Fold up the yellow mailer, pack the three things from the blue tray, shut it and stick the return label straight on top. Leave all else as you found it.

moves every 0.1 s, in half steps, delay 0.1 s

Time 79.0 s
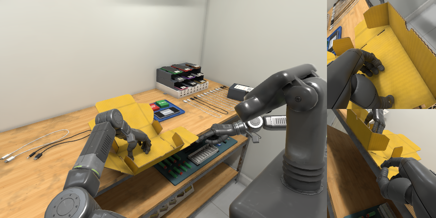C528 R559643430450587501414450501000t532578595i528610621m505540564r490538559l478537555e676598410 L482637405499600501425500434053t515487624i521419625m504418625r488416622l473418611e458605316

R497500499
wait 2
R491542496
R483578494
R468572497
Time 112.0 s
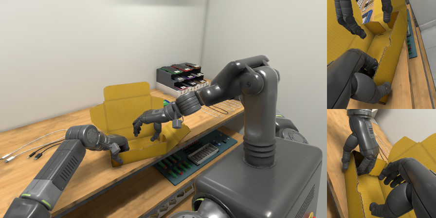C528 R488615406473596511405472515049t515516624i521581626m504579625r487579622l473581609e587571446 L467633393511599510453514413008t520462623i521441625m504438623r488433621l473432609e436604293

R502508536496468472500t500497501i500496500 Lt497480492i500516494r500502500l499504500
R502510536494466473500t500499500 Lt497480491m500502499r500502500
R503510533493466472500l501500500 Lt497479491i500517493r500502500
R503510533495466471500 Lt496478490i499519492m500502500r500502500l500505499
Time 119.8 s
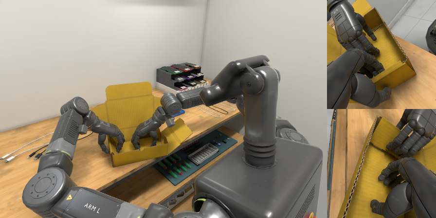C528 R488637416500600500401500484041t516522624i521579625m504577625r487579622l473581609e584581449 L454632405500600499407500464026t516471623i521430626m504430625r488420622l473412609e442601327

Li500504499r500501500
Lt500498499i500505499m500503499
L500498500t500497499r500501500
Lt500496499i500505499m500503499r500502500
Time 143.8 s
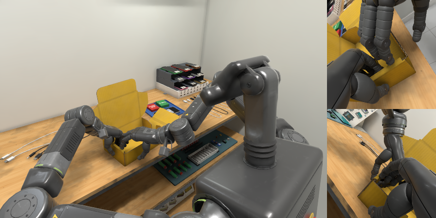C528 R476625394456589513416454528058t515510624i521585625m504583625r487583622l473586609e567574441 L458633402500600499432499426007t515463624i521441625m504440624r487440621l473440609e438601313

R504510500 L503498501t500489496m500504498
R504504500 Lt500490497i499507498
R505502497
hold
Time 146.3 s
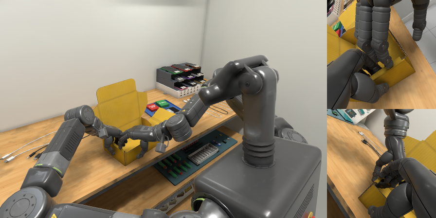C528 R475623393461591513413459528059t515510624i521586625m504583625r487583622l473586609e566570439 L458632403500600499432499426004t515461623i520443625m505442624r487442621l473442609e438601312

R504518502
R504520502i500498500 L504498502
R505522504i500496500
Ri499494500 Lt506462478r500503499l500501500
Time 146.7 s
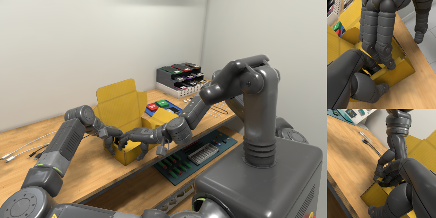C528 R476626393459591513414458528060t515510624i522588625m504583625r487583622l473586609e566572439 L458633403500600499432499426004t515462623i520443625m505443624r487442621l473442609e438601313

Ri499491500
Ri499490501
Ri499488501
Ri499487501
Ri498486500
Ri498485500
R502508503i498484500
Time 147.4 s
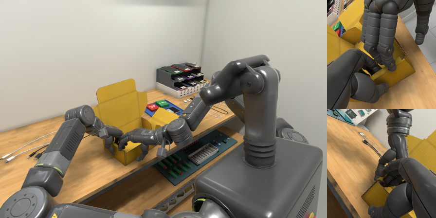C528 R475626393458590513414456528061t515510624i522589625m504583625r487583622l473586609e566573440 L458633403500600499432499426004t515462623i520443625m505443624r487442621l473442609e438601313

R497496502
R498486504i498483500
R504480507
R510482506i499489499e511482498
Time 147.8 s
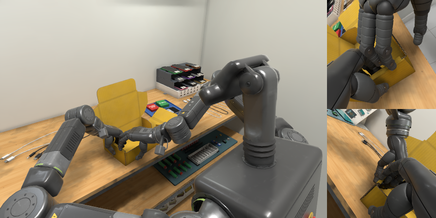C528 R474625393460591513414458528056t515510624i521580626m504582625r487583622l473586609e566572439 L458633403501600499432500427003t515461623i520443625m505443624r487442621l473442609e438601313

R509486504i499493499 Lt506464479i500524488m499513493l500501500
Ri500498499
Ri501506500
Ri501510500 L502498499m502511494l500501500
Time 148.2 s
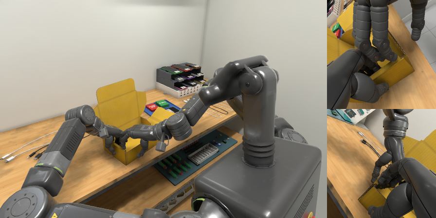C528 R476623394461591513413459528052t515510624i520572625m504583625r487583622l473586609e567570439 L458633403500600499432499427003t515461623i520443625m503443624r487443620l473443609e438601313

Ri501510500m500501500r500501500
R508498502500498500500t500497500i501508500m500503500r500503500l500502500
R512498505500494500500
R516498507500492500500t500498500
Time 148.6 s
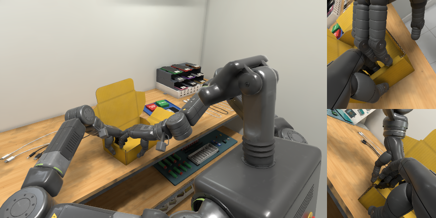C528 R476623394461591512413459528060t515509624i521584625m504585625r487585622l473588609e567570439 L458633403501600499432499426003t515461623i520443625m504443624r487443620l473444609e438601313

R514498508500492500500
R510500506
Lt505464479i500524487m501512493r501502500l500502500
hold
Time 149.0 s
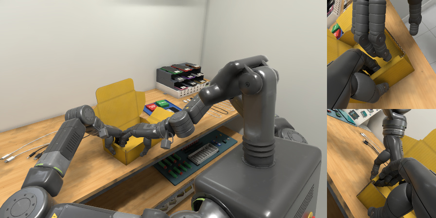C528 R478623396460591511412459524062t515508624i521585625m504586625r487586622l473588609e571570441 L458633403500600499432499426003t515461623i520443625m504443624r487443620l473444609e438601313

hold
R502502499
R504508500
R504514500
R503516501
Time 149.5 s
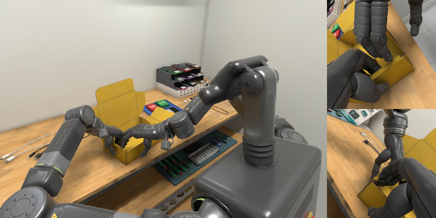C528 R478624395460591511412459524062t515508624i521585625m504586625r487586622l473588609e571571442 L458633403500600499432499426003t516461623i521443625m505443623r488443621l473445609e438601313

R503516501
R503520501
R501524502i499499501
R499524503e493510500
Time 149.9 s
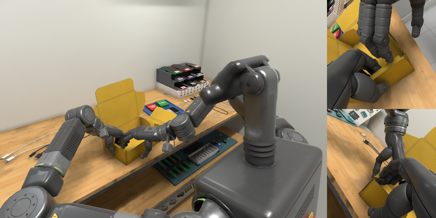C528 R478625395458590511413457524064t515508624i521588624m504586625r487586622l473588609e571573442 L458633403500600499432499426003t516461623i521443625m505443623r488443621l473445609e438601313

Ri500496501e496504500
Ri500494501
Ri500492501
R499520503i500491501
hold
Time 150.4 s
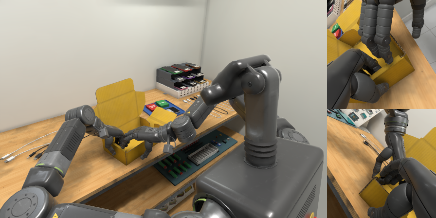C528 R478626395457590511414455523065t515508624i521590625m504586625r487586622l473588609e571574443 L458633403500600499432499426003t516461623i521443625m505443623r488443621l473445609e438601313

Ri500490501
Ri500489501
Ri499488501
R499522503i499487501
R499524503 Lt501480492i500512495m500506497r500501500
R499526503i500486501 Lt500501500i500501500m500501500r500501500l500501500
Li500499500m500499500r500499500l500499500
Ri500485500
R501526502i499485500
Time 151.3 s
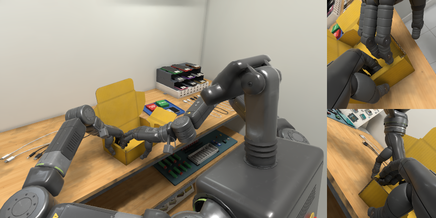C528 R478626395456589511414455523064t515508624i521589626m504586625r487586622l473588609e571575443 L459633403500600499432499426007t515464624i521442625m505442624r488443621l473445609e438601313

R501526502i499484500
Ri499483500
hold
Ri499482499 Lm499498501r500502501l500498500
Lt501493498i500503499m499499500
Ri499481499 Lt501488496i500505498m499501500
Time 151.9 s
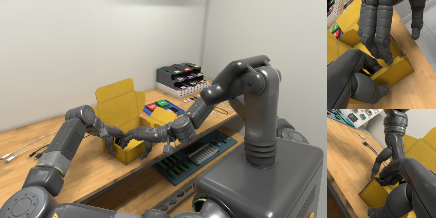C528 R478626396456589511414454523064t515508624i521589625m504586625r487586622l473588609e571575443 L459633403500600499432499426008t515464624i521441625m505440624r488443622l473443609e438601313

Ri499481499 Li500506498r500503499
Ri499480499 Lt501490497
L503498501500498500500t501493498i500504499r500502499
R504528502i499479499 L502496503500492500500t500498500i500501500m500500499r500501500
R504530502 L504496507500488500500t500501500i500499500m500499500r500499500l500499500
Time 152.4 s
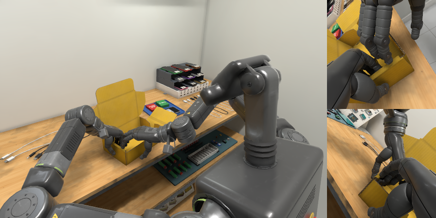C528 R478626396456589511414454523064t515508624i521588625m504586625r487586622l473588609e571575443 L458633403500600499432499426006t515462623i521441625m504441624r487443622l473442609e438601313

Ri499478499 L503496505501490502500i500498500m500498500r500498500
R504532502 Lm500499500l500499500
Ri500477499 Li499500500
Li500501500
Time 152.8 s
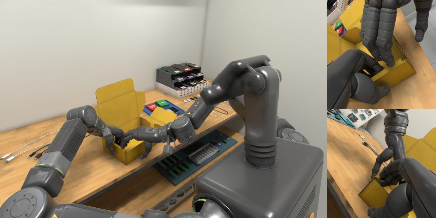C528 R478626396455589511414454523064t515508624i521589625m504586625r487586622l473588609e571575443 L459632403500600499437499422011t515466624i521440625m504440624r487442622l473441609e438601312

Ri499476498 Lt500497499
Ri499475498 L501498502
Lt500496499
Ri499474498 Lt500496498
Lt500495498
hold
Ri499473497 Li500499500l500499500
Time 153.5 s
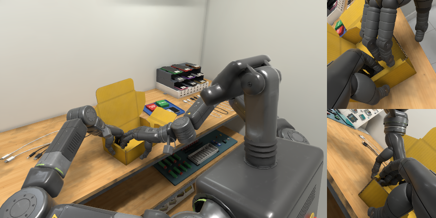C528 R478626396455589511414454523064t515508624i521588625m504586625r487586622l473588609e571575443 L459632403500600499437499422010t515465623i521441625m504440624r487441622l473441609e438601312

R503522501 Lt500497499i500498500m500498501r500498500l500498500
R503508501i499472497 L502498503l500498500
R502496499 Lm500499500
R505488497e498472489
R507492496
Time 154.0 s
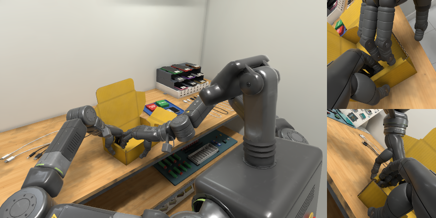C528 R477624396457590511414456524061t515508624i521581625m504586625r487586622l473588609e571574443 L458633404500600499437499422011t516465623i521439625m504438625r487439622l473439609e438601313

R507498496i500487498 L503498498t500501500
Ri500494499 Lt500502500
Ri500499500
Ri501503500
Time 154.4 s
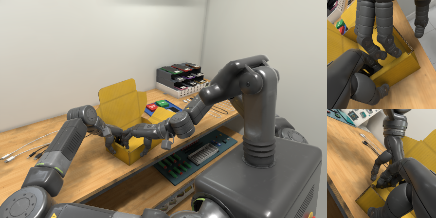C528 R478623396459591511413458524054t515508624i520568624m504586625r487586622l473588609e572571442 L459632404500600499437499422010t515464623i521439625m504439624r487439622l473439609e438600312

Ri501507501 Lt500501501
Ri501510501
Ri500511501 Lt500503501i500499500m500499501r500495500l500495500
Ri500510501 L502500499t500503501i500498501m500498501r500496500
